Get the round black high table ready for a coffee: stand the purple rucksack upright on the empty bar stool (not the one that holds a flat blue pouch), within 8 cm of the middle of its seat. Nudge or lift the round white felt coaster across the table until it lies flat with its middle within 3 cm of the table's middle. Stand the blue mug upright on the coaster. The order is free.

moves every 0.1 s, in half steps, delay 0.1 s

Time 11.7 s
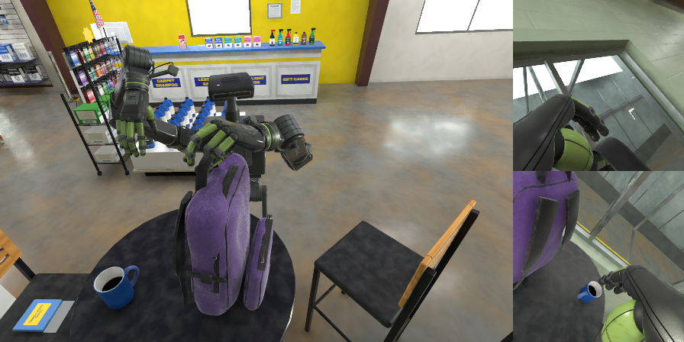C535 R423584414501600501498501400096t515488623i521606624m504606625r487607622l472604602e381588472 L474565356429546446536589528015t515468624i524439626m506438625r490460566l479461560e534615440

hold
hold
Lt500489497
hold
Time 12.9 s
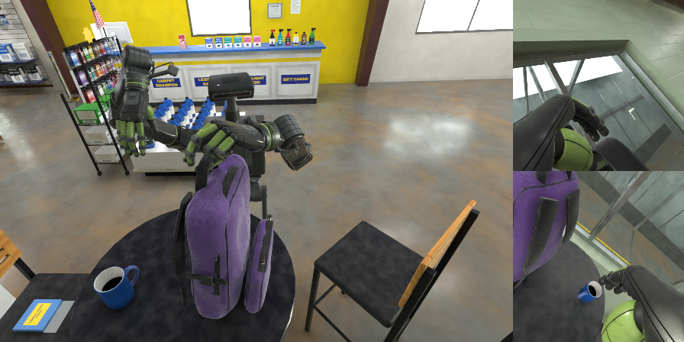C535 R423584414501600501498501400096t515488623i521606624m504606625r487607622l472604602e381588472 L474565356429546446536589527014t514468624i524439626m506438625r490460566l479461560e534615440

hold
hold
hold
hold
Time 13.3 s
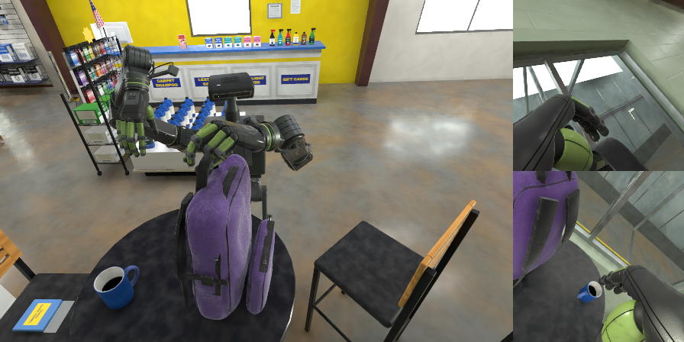C535 R423584414501600501498501400096t515488623i521606624m504606625r487607622l472604602e381588472 L474565356429546446536589527014t514468624i524439626m506438625r490460566l479461560e534615440

Lt501489498
Lt501489498
hold
hold
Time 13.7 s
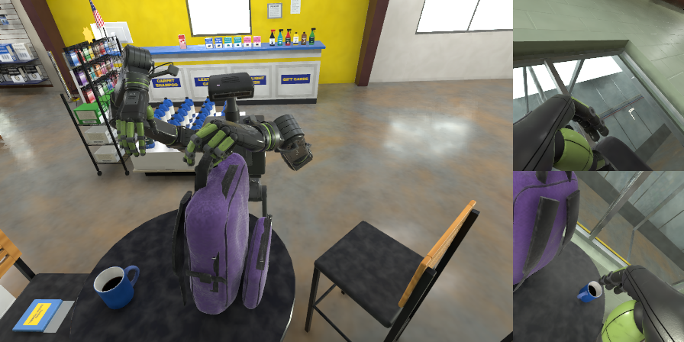C535 R423584414501600500498501400096t515488623i521606624m504606625r487607622l472604602e381588472 L474565356429546446536589528014t515468625i524439626m506438625r490460566l479461560e534615440

hold
hold
Lt501488497
hold
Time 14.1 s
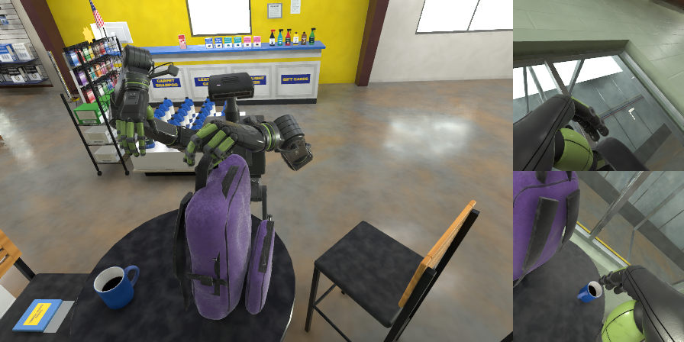C535 R423584414501600501498501400096t515488623i521606624m504606625r487607622l472604602e381588472 L474565356429546446536589527014t515468625i524439626m506438625r490460566l479461560e534615440

hold
hold
hold
hold
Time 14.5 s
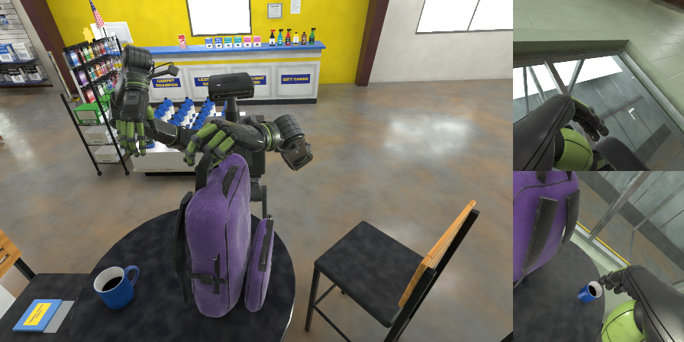C535 R423584414501600501498501400096t515488623i521606624m504606625r487607622l472604602e381588472 L474565356429546446536589527014t515468624i524439626m506438625r490460566l479461560e534615440

Lt501489497
hold
hold
hold
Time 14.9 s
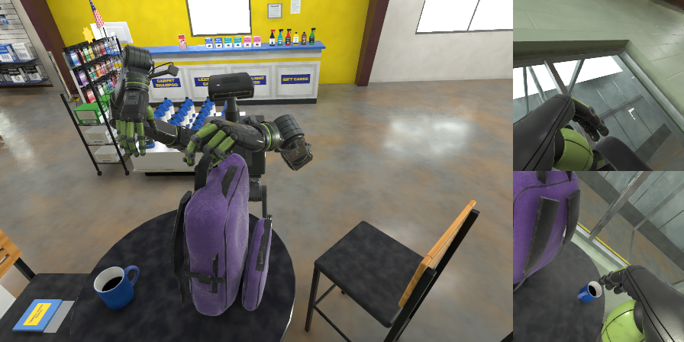C535 R423584414501600501498501400096t515488623i521606624m504606625r487607622l472604602e381588472 L474565356429546446536589528014t515467624i524439626m506438625r490460566l479461560e534615440

hold
hold
hold
Lt501490497
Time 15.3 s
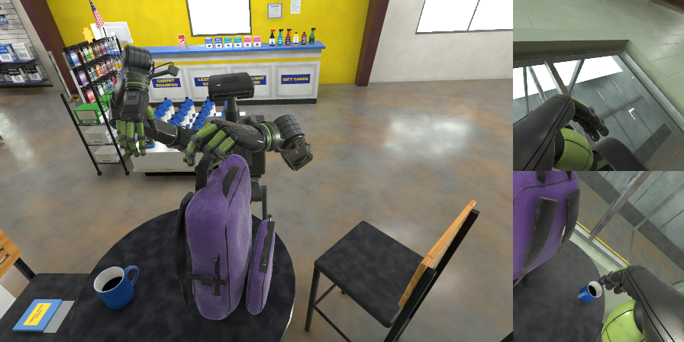C535 R423584414501600501498501400096t515488623i521606624m504606625r487607622l472604602e381588472 L474565356429546446536589527014t515467624i524439626m506438625r490460566l479461560e534615440

hold
Lt501490498
Lt500490498
hold
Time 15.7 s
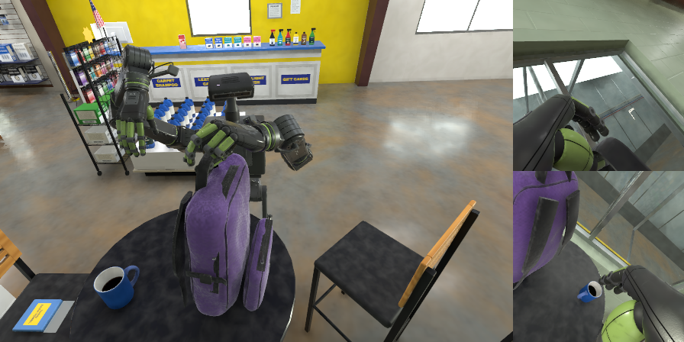C535 R423584414501600501498501400096t515488623i521606624m504606625r487607622l472604602e381588472 L474565356429546446536589527015t515469624i524439626m506438625r490460566l479461560e534615440

hold
hold
Lt500488497
hold
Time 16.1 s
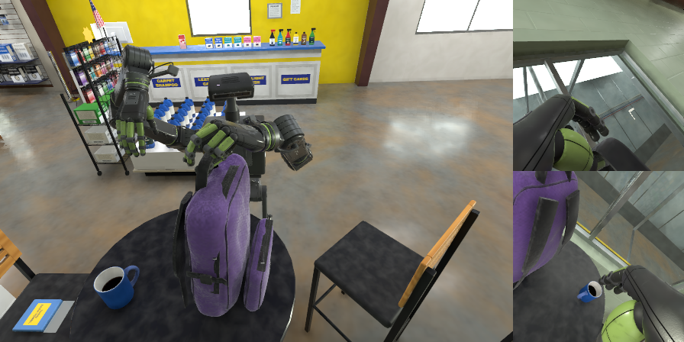C535 R423584414501600501498501400096t515488623i521606624m504606625r487607622l472604602e381588472 L474565356429546446536589527015t515469624i524439626m506438625r490460566l479461560e534615440

hold
Lt501488498
hold
hold
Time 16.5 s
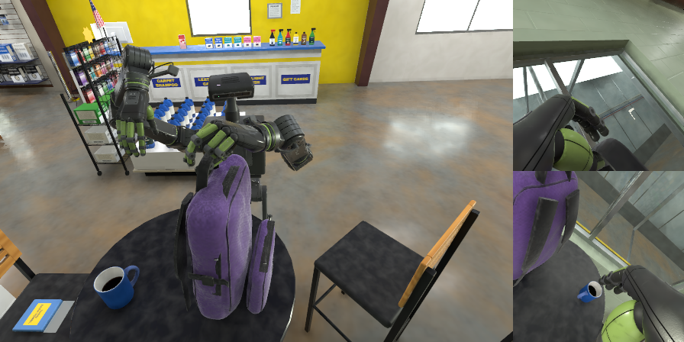C535 R423584414501600501498501400096t515488623i521606624m504606625r487607622l472604602e381588472 L474565356429546446536589527015t515469625i524439626m506438625r490460566l479461560e534615440

Lt501488497
Lt501488497
hold
hold
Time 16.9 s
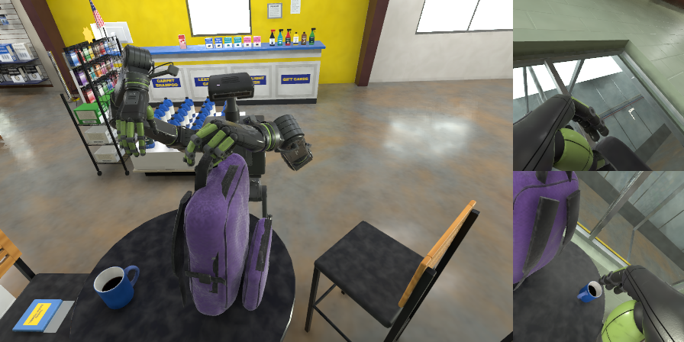C535 R423584414501600501498501400096t515488623i521606624m504606625r487607622l472604602e381588472 L474565356429546446536589527014t515468624i524439626m506438625r490460566l479461560e534615440

hold
hold
hold
hold
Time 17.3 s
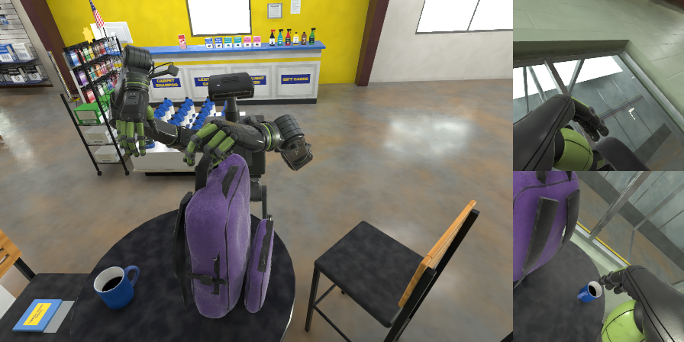C535 R423584414501600501498501400096t515488623i521606624m504606625r487607622l472604602e381588472 L474565356429546446536589528014t515468624i524439626m506438625r490460566l479461560e534615440

hold
hold
L505490513
L511488516502498498500
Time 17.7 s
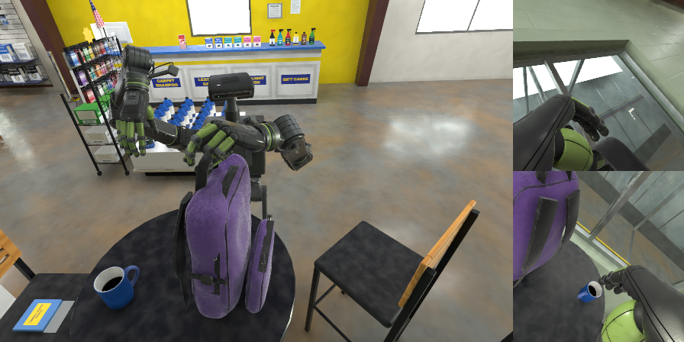C535 R423584414501600501498501400096t515488623i521606624m504606625r487607622l472604602e381588472 L474565356429546446536589527014t515468624i524439626m506438625r490460566l479461560e535615441

L522486523503494496500e525496507
L531484529503490496500e541498508
L541478539501486496500e553498511
L550476545502484498500
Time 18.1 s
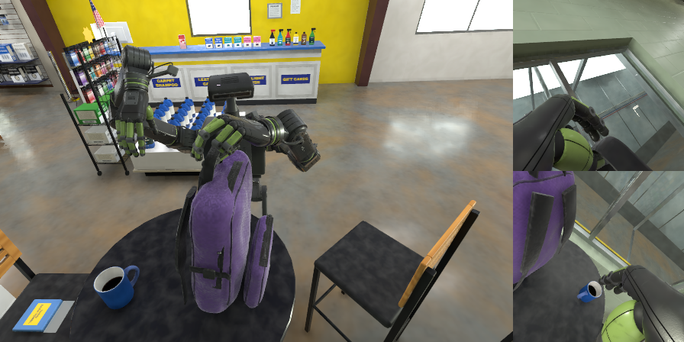C535 R423584414501600501498501400096t515488623i521606624m504606625r487607622l472604602e381588472 L479564360433546441535589530014t515467624i524439626m506438625r490460566l479461560e544617441

L561472551502480498500
L568468559503478496500
L577464565503474496500
L586462570505470497500
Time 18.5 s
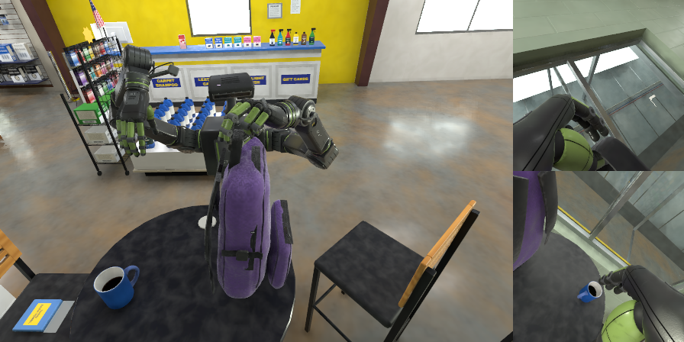C535 R424584414501600501498501400096t515488623i521606624m504606625r487607622l472604602e381588472 L494559370444545430529589535014t515467624i524439626m506438625r490460566l479461560e561617447

L597462573504466499500t500490497
L605462576504462499500
L609466575505458497500
L614468574505458497500e554476558
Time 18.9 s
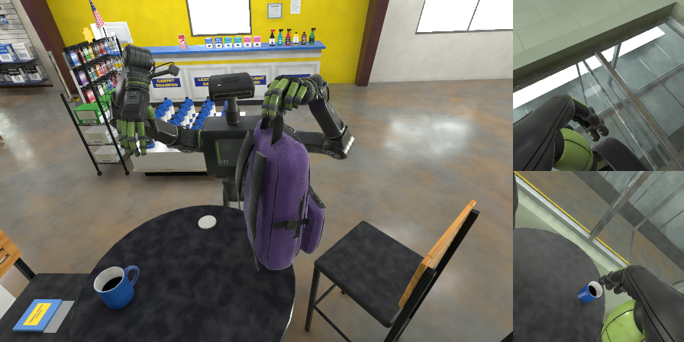C535 R424584414501600500498500400096t515488623i521606624m504606625r487607622l472604602e381589472 L518553385465545418517589541015t515469624i524439626m506438625r490460566l479461560e576614458

L616472570505458497500e548478557
L617476567505456497500t500488497e540484553
L618480563504456499500e533488548
L621482559504454499500t501488497e528490544
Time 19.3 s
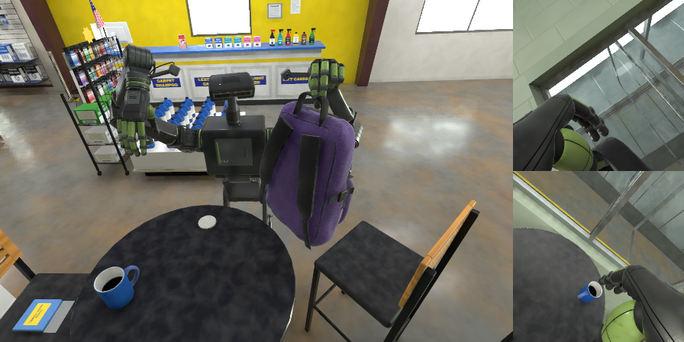C535 R424584414501600500498500400096t515488623i521606624m504606625r487607622l472604602e381588472 L549549399497545411501589545015t515468624i524439626m506438625r490460566l479461560e587613471

L621484557504454499500e524492542
L622486553504454499500e521494537
L620488551504454499500t501488497e518496532
L621490549504452499500t501488497e514498529
